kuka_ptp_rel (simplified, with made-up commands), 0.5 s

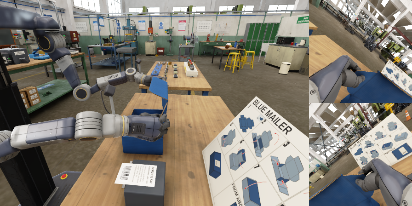R joints 35 32 -38 76 64 -31 37, 680 -158 999, 46 86 -25, 88 -47 0, 0, tips 16 39 124, 21 51 125, 6 51 125, -12 52 121, -27 53 110. L joints -3 29 21 76 52 -48 20, 679 158 999, 46 -86 -24, -88 -47 0, 0, tips 15 -41 124, 17 -53 124, 4 -53 125, -12 -53 122, -28 -55 109. Torso joints 600. Base. Camera 684 -624 1262, -6 91 -41, 100 7 0

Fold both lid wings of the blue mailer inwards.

R: PTP_REL {A1 -21.72, A2 -11.78, A3 19.22, A4 10.89, A5 -61.24, A6 2.99, A7 48.60}
L: PTP_REL {A1 -19.82, A2 -7.57, A3 8.55, A4 10.92, A5 -40.63, A6 17.57, A7 39.63}
L: SET_thumb({thumb_x -1.0, thumb_y 0.3, thumb_z -0.3})
L: SET_index({index_x 0.4, index_y 1.5, index_z -1.0})
L: SET_middle({middle_x 0.3, middle_y 1.1, middle_z -1.3})
L: SET_little({little_x -1.2, little_y 0.5, little_z 0.2})
